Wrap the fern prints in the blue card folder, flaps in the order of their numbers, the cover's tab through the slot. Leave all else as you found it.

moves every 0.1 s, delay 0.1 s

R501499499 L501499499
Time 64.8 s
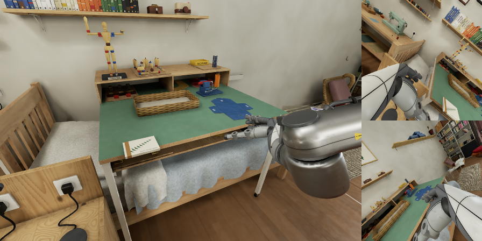C529 R541563358436533570573497568104t509490633i525612635m507613635r489613631e617499282 L394567313560537571580480444103t509510633i525388635m506387635r489387631e353602207 E492529

R501498499 L501498499
R501494499e499495501 L501494499e500495500
R501488499e499488502 L500488499e500489500
R501483499e499483502 L500483499e501484500
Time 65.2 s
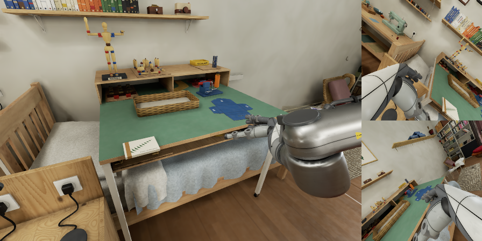C529 R541563358436533570573497568104t509490633i525612635m507613635r489613631e617500281 L394566313560537571580480444103t509510633i525388635m506387635r489387631e353603207 E492529

R501480499e499480501 L501479499e500480501
R501475499e500478498 L501474499e498475502
R501472499e501478496 L501472499e497473503
R500475499e500478499 L501475499e498476502
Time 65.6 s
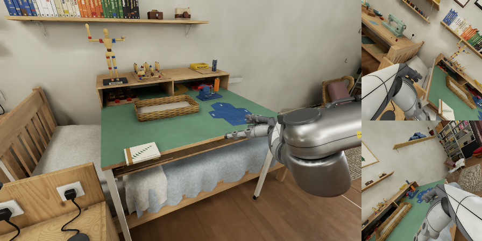C529 R541562358436533570573497568104t509490633i525612635m507613635r489613631e618500281 L394565313560537571580480444103t509510633i525388635m506387635r489387631e352603208 E492529

R500479499e499480501 L501479499e500480500
R501480499e500480501 L501480499e500480500
R501479499e500479500 L501478499e500479501
R501478499e499479500 L501477499e500479501
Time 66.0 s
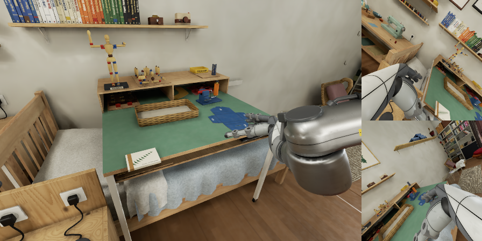C529 R541561358437533570573497568104t509490633i525612635m507613635r489613631e618499280 L394565313560537571580480444103t509510633i525388635m506387635r489387631e352601208 E492529

R501479499e499479501 L501479499e500480500
R501479499e499479501 L500479499e500480500
R501479499e499480501 L500479499e500480500
R500480499e499480502 L501480499e501480500
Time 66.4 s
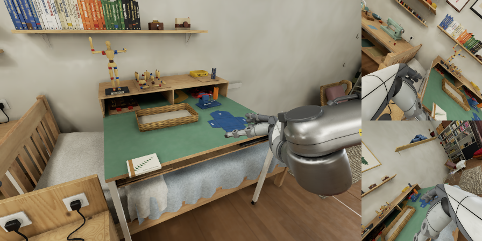C529 R541561358436533570573497568104t509490633i525612635m507613635r489613631e618500280 L394565313560537571580480444103t509510633i525388635m506387635r489387631e352602208 E492529

R501480499e499480502 L501480499e501480500
R501478499e499479500 L501478499e500479501
R501477499e500479500 L501477498e499478501
R501479498e499479501 L501478498e500480500
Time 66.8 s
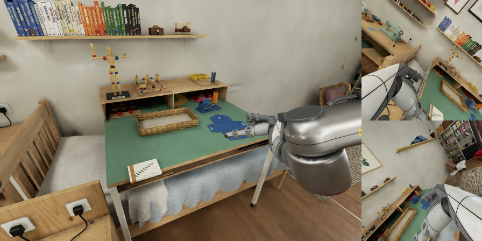C529 R541561358436533570573497568104t509490633i525612635m507613635r489613631e618500280 L394565313560537571580480444103t509510633i525388635m506387635r489387631e352602208 E492529

R501479498e499479502 L501479499e500480500
R501479499e499479502 L501479499e500479500
R501481500e498479503 L501480499e501481499
R501484499e496479506 L501484499e503485498
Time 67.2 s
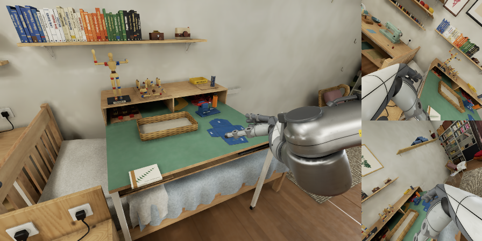C529 R541562358436533570573497568104t509490633i525612635m507613635r489613631e618499280 L394565312560537571580480444103t509510633i525388635m506387635r489387631e352601208 E492529

R501489499e497486504 L501490499e503490498
hold
L500498499
hold
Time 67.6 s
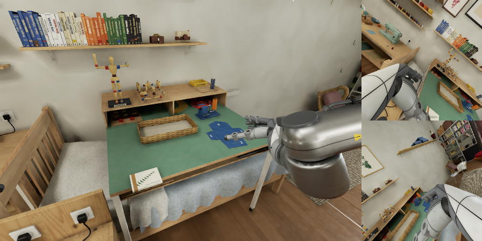C529 R541564358436533570573497568104t509490633i525612635m507613635r489613631e617499282 L394567313560537571580480443103t509510633i525388635m506387635r489387631e353603207 E492529

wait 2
Lt500501500i500499500
Lt499507498i500491496m500495498r500498499
Lt498517492i500482490m500490493r500491495
Lt497525485i500475483m500475483r500482488
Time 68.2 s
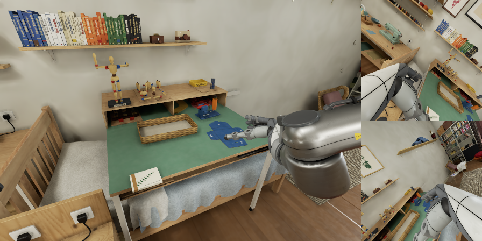C529 R541563358436533570573497568104t509490633i525612635m507613635r489613631e617499282 L394567313560537571580480444103t508514632i525385634m507385634r489386631e353602207 E492529

Lt498521486i500476480m500475481r500476482
Lm500484487
Lt500506494i500493491m500492492r500491492
Lr500494494
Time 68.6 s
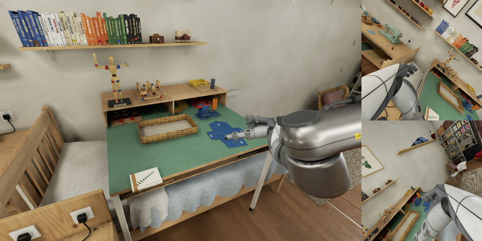C529 R541563358436533570573497568104t509490633i525612635m507613635r489613631e617499282 L394567313560537571580480444103t506537617i525359614m507360615r489361613e353602207 E492529

hold
L502499499
L504497500501501497500
L508495503503502491500e502505504
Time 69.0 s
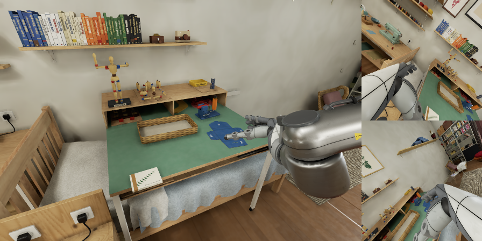C529 R541563358436533570573497568104t509490633i525612635m507613635r489613631e617499282 L394567313560536571580480443103t506539615i525358612m507357613r488357608e353602207 E492529

L513492507504504484500e503508506
L517487510506506476500e506512510
L519482512507507468500e508517513
L520478513507508461500e510520516
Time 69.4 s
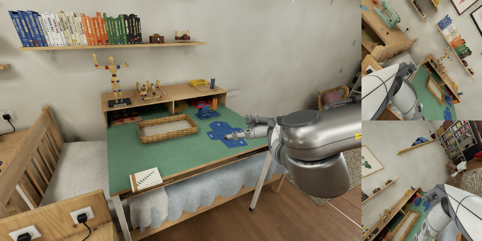C529 R541563358436533570573497568104t509490633i525612635m507613635r489613631e617499282 L401561317572512568567462436103t506539615i525358612m507357612r488357608e354606210 E492529

L517472515507510454500e513523519
L511468517506511446500e516525522
L502466520504512439500e518527525
L491469524502513434500e521527528
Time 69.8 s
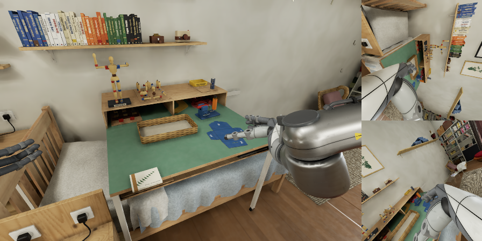C529 R541563358437533570573497568104t509490633i525612635m507613635r489613631e617499282 L407549323571460558525438426103t506539615i525358612m507357612r488357608e359615218 E492529

L481476529499514429500e524528531
L472489537496516425500e527527534
L467506547493517423500e530525536
L469525557490517421500e532522538
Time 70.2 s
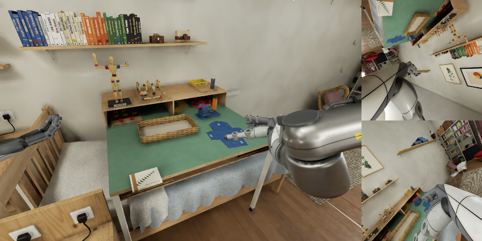C529 R541563358437533570573497568104t509490633i525612635m507613635r489613631e617499281 L394537338499414550437461433103t506539615i525358612m507357612r488357608e369626232 E492529

L478546565487516421500
L492566570484515423500
R500499498 L511581570482513426500e535512538
L532591566480510431500e533508537
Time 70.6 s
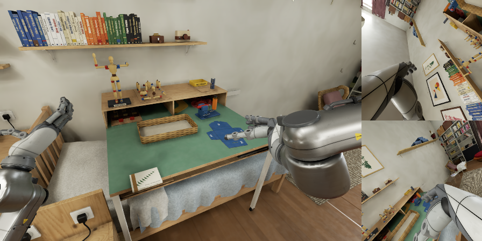C529 R541563358437533570573497568104t509490633i525612635m507613635r489613631e617499281 L384562368438470572423542452103t506539615i525358612m507357612r488357608e384635248 E492529

L549595557477507436500e532504536
L561592546476503441500e532500535
L567583534477499448500e530497534
L567574522477495455500e528495532
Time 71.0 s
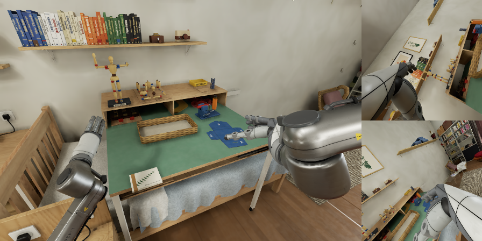C529 R541563357437533570573497568104t509490633i525612635m507613635r489613631e617499281 L402600390449542575471574439103t506539615i525358612m507357612r488357608e399638263 E492529

L563564511478493463500e526494529
L558553503480491470500e524493526
L550542497483491477500e521493522
L542533494486491483500e519493518
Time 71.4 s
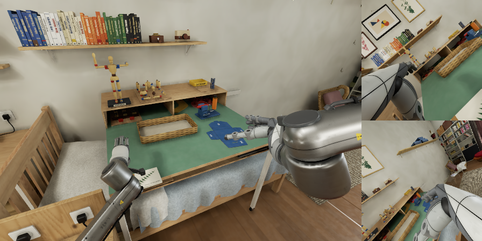C529 R541563357437533570573497568104t509490633i525612635m507613635r489613631e617499281 L434634396482586548522551417103t506539615i525358612m507357612r488357608e411636276 E492529

L532525493488492488500e515494515
L523518493491494492500e511495511
L514510495495497495500e507496507
L506503497497499498500e504498504
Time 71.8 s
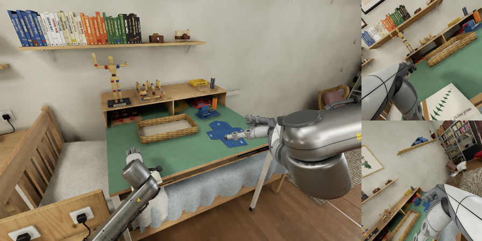C529 R541563357436533570573497568104t509490633i525612635m507613635r489613631e617499281 L447645393493594532539533414103t506539615i525358612m507357612r488357608e418634282 E492529

Le501499503
L499499499500500500500
hold
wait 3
L498498498
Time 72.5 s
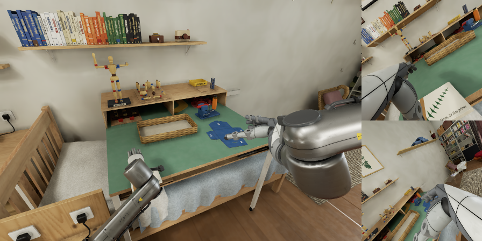C529 R541563357436533570573497568104t509490633i525612635m507613635r489613631e617499281 L448645392494595531539531413103t506539615i525358612m507357612r488357608e419634282 E492529

hold
hold
hold
L501505502496500498500t500497502i500504504m500504504r500504504e496493508
L502512506492501496500t501493504i500507507m500508507r500507507e493487514
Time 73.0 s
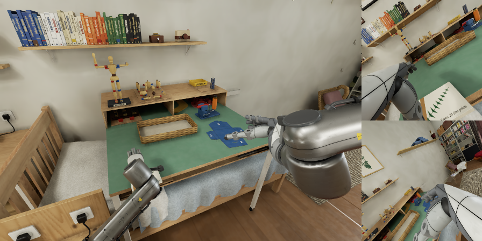C529 R541563357436533570573497568104t509490633i525612635m507613635r489613631e617499281 L448645392494595531539531413103t506539615i525358612m507357612r488357608e419634282 E492529

L502515507491501495500t501492508i500510509m500510509r500510509e498487515
L502515507491500495500t501489509i500511509m500511509r500511509
L503515506490501495500t501488508i500511509m500511509r500511509
L503513506491501496500t501489505i500511508m500511508r500511508e503489514
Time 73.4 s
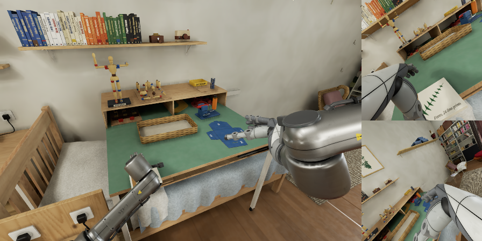C529 R541563357436533570573497568104t509490633i525612635m507613635r489613631e617499281 L450652395500598518540517410103t506530623i525368621m507367622r489367618e418629287 E492529

L501507503495500498500t499496503i500503501m500501500r500504503e499491510
L499501500t499508497i500501500m500501500
Lt499505498i500502502m500502502r500502501
Lt500499498i500502502
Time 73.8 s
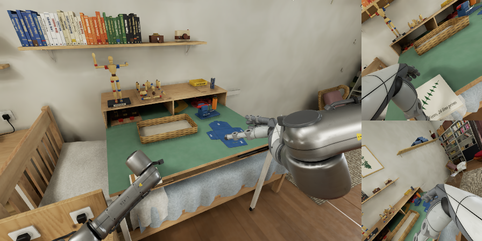C529 R541563357436533570573497568104t509490633i525612635m507613635r489613631e617499280 L451656396504600509540507409103t507523628i525376627m507374627r489375624e418626291 E492529

Lt500497500i500503502
Lt501496501
L499501500t500496502i500502501m500502501
L499510501t500484505i500508503m500506501
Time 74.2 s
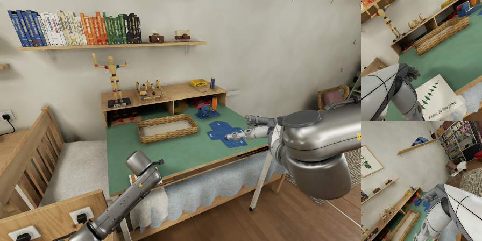C529 R541563357436533570573497568104t509490633i525612635m507613635r489613631e617499281 L451656396504599510540507409103t507522626i525378629m506378630r489378626e418626291 E492529

L498519503t500499500i500500501m500502501
L496516507t500501500i500501502m500504503r500503503
L495507511t500501501i500502502m500504503r500505504
L494502512t501494504i500508504m500508503r500508505
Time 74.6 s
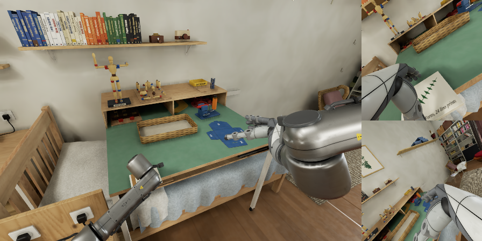C529 R541563357436533570573497568104t509490633i525612635m507613635r489613631e617499281 L450662399504599509540507409103t508517629i525380631m506381632r489378626e420627291 E492529

L494500511t500499501i500510504m500510502r500510503
L495500506t500502498i500511502m500511501r500511502
L498501501i500510501m500506501r500511501
L499500499i500504500m500505500r500506500
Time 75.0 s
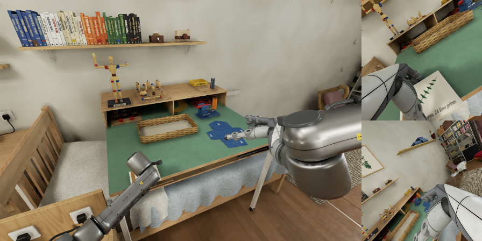C529 R541563357436533570573497568104t509490633i525612635m507613635r489613631e617499281 L448663403504600509540507409103t508516630i525392636m506393635r489390631e421624294 E492529

Li500504500m500504500r500505500
L499499499t500496501i500501500m500501500r500503500
Lt500488503i500505501m500502500r500504500
Lt500481505i500508501m500504500
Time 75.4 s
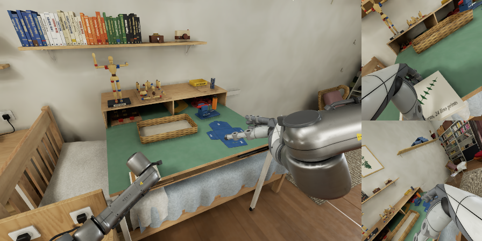C529 R541563357436533570573497568104t509490633i525612635m507613635r489613631e617499281 L448663403504599510540507409103t508517628i524398636m506398635r489397631e421624294 E492529

Lt499482504i500511501m500506500r500504500
Lt499485503
Lt499485502i499512501m500507500r500506501
Lt498486501m500508500
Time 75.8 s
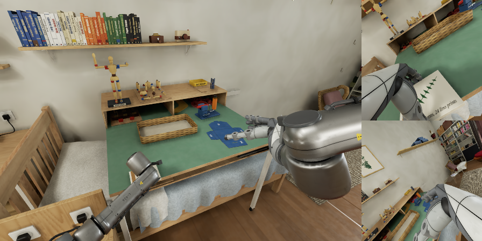C529 R541563357436533570573497568104t509490633i525612635m507613635r489613631e617499281 L448663403504599509540507409099t509512631i525397636m506396635r489396631e421624294 E492529

Lt498487501
L499500499t498487501i499513501r500506501
L499499499t498488501
Lt498488501
L499498499t497488501
L499497499t497488501
L499494499t497488501
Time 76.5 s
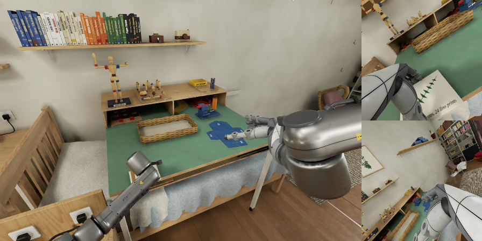C529 R541563357436533570573497568104t509490633i525612635m507613635r489613631e617499281 L448663403504600509540507409099t509512632i525396635m506396635r489395631e421624294 E492529

L499489499t497489501
L500481499t497489501
L499473498t497489501i500514502
L496469492500502500500t496489500e489494503
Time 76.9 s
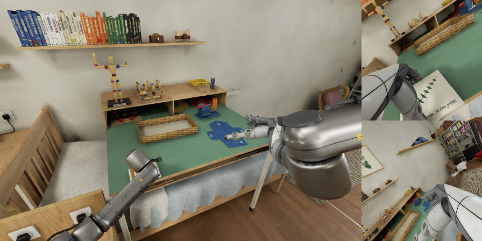C529 R541563357436533570573497568104t509490633i525612635m507613635r489613631e617499280 L448657403504599510540507409099t509512632i525396635m506396635r489395631e420623294 E492529

L492470484500503500500t496489500e482497498
L486476472500505500500t496489501i499514501
L480482461499507500500t496489501
L477486456499508500500t496489501
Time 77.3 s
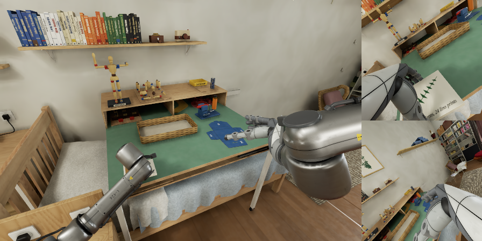C529 R541563357436533570573497568104t509490633i525612635m507613635r489613631e617499280 L445647397504599510536508407099t509512631i525397636m507396635r489396631e412624292 E492529

L478488455499508499500t496488501i499512501
L478488455499508499500t496488501
L478488455499508500500t496489501e467505470
L477488455499508500500t496489501
